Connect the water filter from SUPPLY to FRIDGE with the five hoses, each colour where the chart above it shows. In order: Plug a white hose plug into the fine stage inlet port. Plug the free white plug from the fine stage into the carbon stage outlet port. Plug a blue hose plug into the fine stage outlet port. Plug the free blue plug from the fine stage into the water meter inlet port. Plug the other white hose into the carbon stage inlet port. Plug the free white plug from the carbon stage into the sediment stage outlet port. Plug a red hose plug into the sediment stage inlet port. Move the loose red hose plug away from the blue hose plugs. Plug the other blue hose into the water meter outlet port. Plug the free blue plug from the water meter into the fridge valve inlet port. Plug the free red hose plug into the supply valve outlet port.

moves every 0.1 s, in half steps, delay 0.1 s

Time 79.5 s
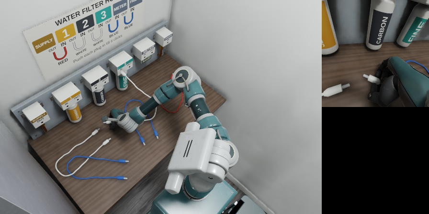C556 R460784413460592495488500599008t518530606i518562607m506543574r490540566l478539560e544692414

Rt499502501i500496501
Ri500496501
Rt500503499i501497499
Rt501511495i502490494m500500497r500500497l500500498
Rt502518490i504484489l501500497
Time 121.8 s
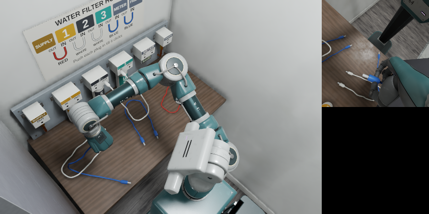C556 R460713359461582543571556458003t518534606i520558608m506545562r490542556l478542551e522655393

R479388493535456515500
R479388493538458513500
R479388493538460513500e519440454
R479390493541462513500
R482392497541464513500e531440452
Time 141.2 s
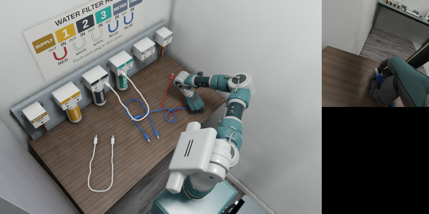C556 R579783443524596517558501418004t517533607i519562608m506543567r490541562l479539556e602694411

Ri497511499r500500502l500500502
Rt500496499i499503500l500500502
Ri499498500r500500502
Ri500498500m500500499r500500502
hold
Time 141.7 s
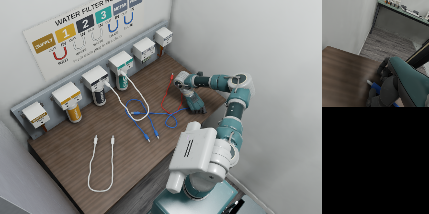C556 R579783443524596517558501418027t516518607i516576608m506544575r490541565l479539559e602694411

hold
hold
R498500497500504497500t500505500i500495500
R493502498502506496500
R490502497503508495500
R490502500505508493500i500495500
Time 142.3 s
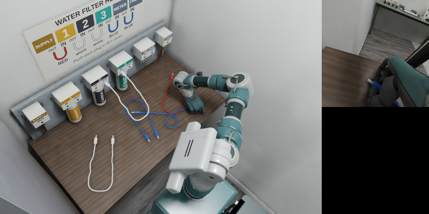C556 R578783443526595517555500417021t517522607i517571608m506544574r490540566l479539560e600694412

R492500499504508492500
R492502499504508492500t500499500i500497500
R493502498503508495500t500504498i501494498m500500499r500500499l500500499
R493502498503508495500t500501500i500499500m500500501r500499500l501500500
R492500499503508495500t500502500i500498500r500499500l501500500
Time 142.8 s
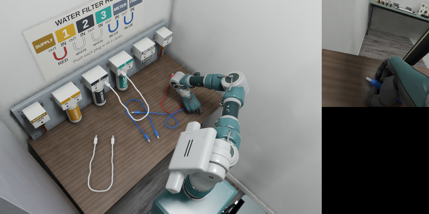C556 R576784443533593518549500413015t516524606i518565607m506544573r490540566l479539559e596695413

R492500499505508493500t501507498i501494498m500500498r500500498l500500499
R492502499503508495500t501502500i500502500m499500500r500501500l500500501
R492502499503508495500l500500501
R492502499503508495500m500500502l500500501
R493502498503506495500r500500501
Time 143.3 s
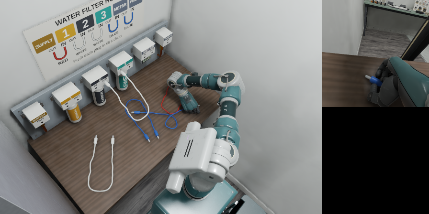C556 R574784444539590518543500410012t518528605i518566607m506544574r490541566l479539560e592695414

R496502498t499498502i499501501
hold
Rt498497502
hold
hold
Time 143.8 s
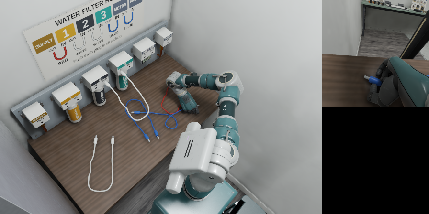C556 R574784444541589518541500409012t518528606i517567607m506544575r490540566l478539560e590696415

R496500498t499503501i500496501
R493498495t499503500
Rt499504500i500495500
Ri501495500
Rt500502500i501495500
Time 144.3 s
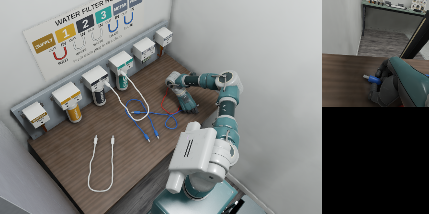C556 R573784443541589518541500409008t518531606i518563608m506544575r490540566l478539560e590696415

Rt500502500i501495500
R500500497i501495500
R500496497t500502498i500496498m500500499r500500499l500500499
R500476497t501510495i502490494m500500497r500500497l501500498
R500452500501496502500t502516491i503486490l501500497
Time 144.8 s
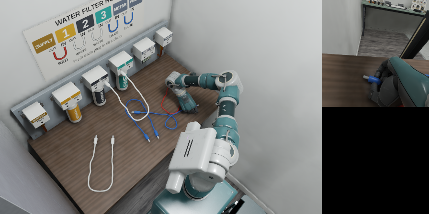C556 R573784443541589518541500409004t518532606i518558608m506544574r490540566l478539560e590696415

R501434504502484506500t501511494i502490493m500500497r500500497
R502426509502470512500t501509496i501492496m500500497r500500497l501500497
R503420513502458519500t501508497m500500497r500500497
R504416515502450522500m500500497r500500497l501500498
R505416516503446523500i502491496m500500497r500500497l500500498
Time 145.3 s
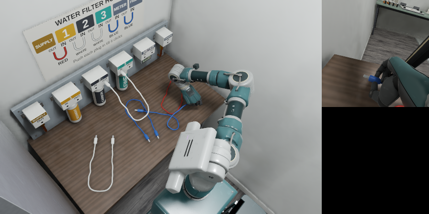C556 R573767446526593527560506420002t518534606i518558607m506544569r490540561l479539555e601690411

R505416519505444522500t501510495i502489495m500500497l500500498
R505418522505446522500t501512493i502487493m500500497r500501497l500500498
R505418522503446523500t501514492i502486491m500500497l500501498
R503418520503446523500t501513493i501486492m500500497
R505418522505444522500t503514493m500501498r500501499
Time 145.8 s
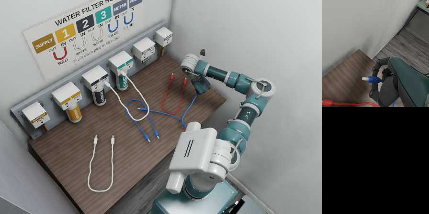C556 R573746452492594534587524457001t516534606i524557608m507544565r490541557l479540552e618690402

R503418523505444522500t504512494i499488493m500501498r500501499l500501499
R503418523503446523500t503508496i501491495
R500420523503446523500r499501499l500501499
R497424522505446522500r499501499l500501499
R491434520503450520500i501491495
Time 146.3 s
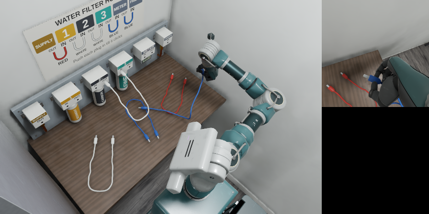C556 R572726458458587525590543501003t518534606i519558608m506545562r490542556l478541551e628695394

R480444516502454519500
R466458512501460514500
R453470509503464510500
R440486505503470507500
R432498501502474506500
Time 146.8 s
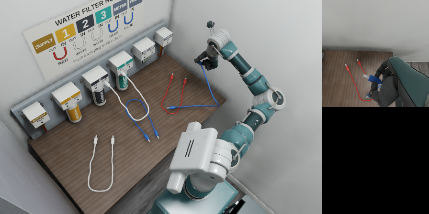C556 R564715462441581508578554533003t518534606i518558608m506545562r490542556l478542551e627693394

R418512496501480504500
R407524492500484500500
R399534489500488497500e455466531
R395536487500488497500r500501500e449462533
R396534488502488499500t501509496i502490494
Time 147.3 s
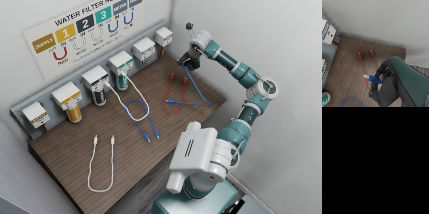C556 R541720461440580499571554544003t518534606i518558608m506545562r490542556l478542551e619687401

R396538486500488497500t501511495i503488493
R396538488502490496500t501513494i503486492
R396538488502490496500t502515492i502484490
R396538488500490497500t503517491i498484489
R398536487500490497500t504519489i503482487e416484526
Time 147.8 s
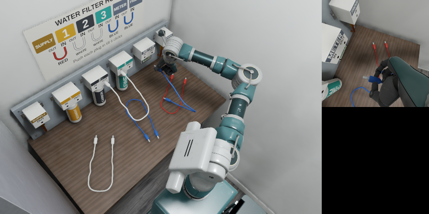C556 R515730458443582493568552552002t517534606i519557608m507545562r490543556l478542550e601680410

R406532488502490499500i504482488e419486521
R417528489502490499500
R441522493502492499500
R459514497t503517491i504484490
R482506497t503512494i503488493r500500499
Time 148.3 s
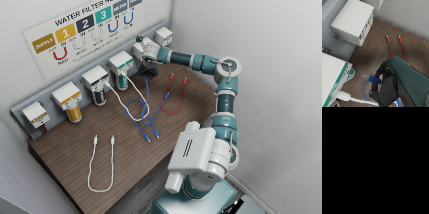C556 R495738456445583489565550557002t518534606i518557607m507545562r490543556l478542550e582677415

Rt502508497i502492496
R500498497
Rt501508496
Ri501491495
hold
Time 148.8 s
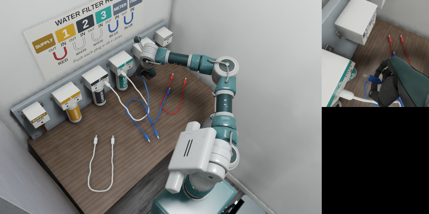C556 R493738456445583489565550557003t518534606i520558608m506545562r490543555l478542550e580677415

hold
hold
hold
hold
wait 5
R487500510504496502500
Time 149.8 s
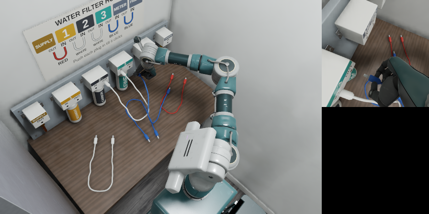C556 R493738456445583489565550557003t519534606i518558608m507545562r490543555l478542550e580677415

R475502520507494505500
R470504524507494505500
R477502519504496505500
R482500517502498503500
R484498512
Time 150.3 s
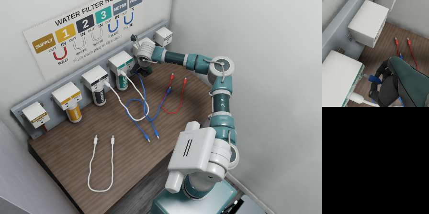C556 R488739462443581490561550561003t519534606i518558608m507545562r490543555l478542550e576678416

R489498506
hold
hold
hold
hold
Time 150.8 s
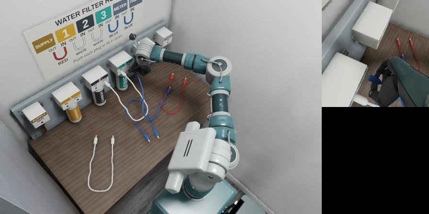C556 R486739463442581490560550562003t518534606i518558608m507545562r490543555l478542550e573678416

hold
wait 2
R496498501500502500500
R493496503499506498500t501510495i503489493r500500501
R489496506498508497500t501511495i502488493
R487496506496510495500t502514493i502486491
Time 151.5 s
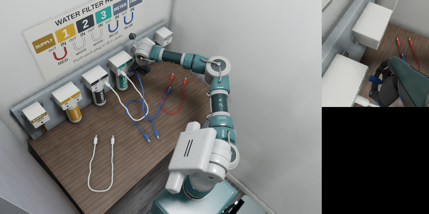C556 R486739464443582491563550560002t517534606i521558608m506545562r490543556l478542550e572678416

R484496505495512494500t503516491i501483489
R485498507495514494500t504519489i504482488
R485498507496512495500t505520488i504480486
R483498508495510497500t506522486i505478484
R483498508t507523486i505477483
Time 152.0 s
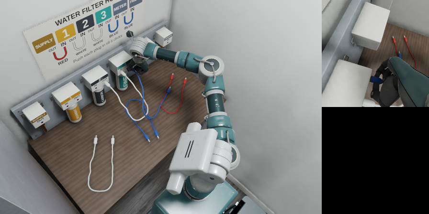C556 R484739465446584494571549551001t514535605i519557607m507545562r490543556l478542550e565678416

R483498511t507523486
Ri505477484
hold
R485498507
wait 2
R484496505
R483494504
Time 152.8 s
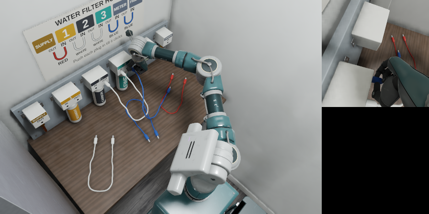C556 R484739466446584494572550549000t512536604i519558607m507545562r490543556l478542550e562678416

R481498505
R481504505
R490506503
R492504506
R491502507
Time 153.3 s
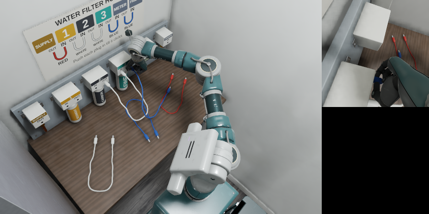C556 R483739466446584494572550549000t513536604i519558607m507545562r490543556l478542550e562678416

R488500504500500500500
hold
hold
R494500499
R499500496
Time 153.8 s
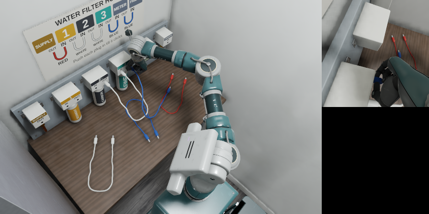C556 R483739466446584494572550548000t513536604i519558607m507545562r490543556l478542550e562678416

R502502493
R504502492
R504500492
R505500493
hold
